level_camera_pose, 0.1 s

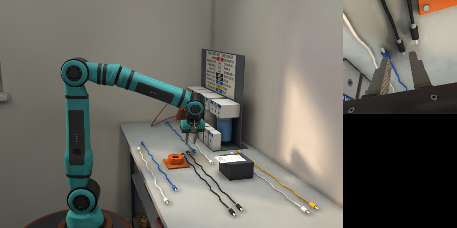R 93 546 1680, -8 93 37, -98 0 -21, 29. Camera 623, 0 24 97, 100 0 0
R523636670492593537402500479029

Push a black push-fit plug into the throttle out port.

R523639670490589545403500477029
